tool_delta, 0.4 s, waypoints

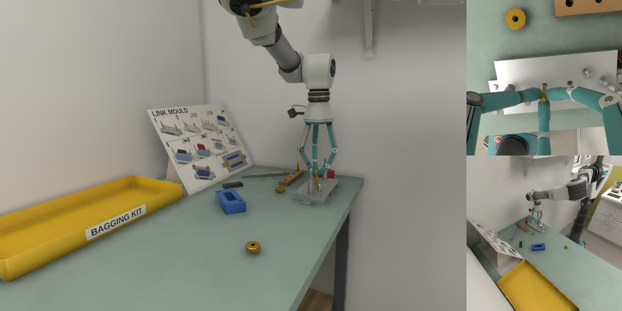R 237 238 797, 0 100 0, 93 0 38, 4, tips 0 -10 199, 7 4 198, -6 3 199. Base. Camera 309, -1 22 98, 100 4 0

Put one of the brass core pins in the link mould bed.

R500500508500500500496t500506498i494496497m506496497 B500500500
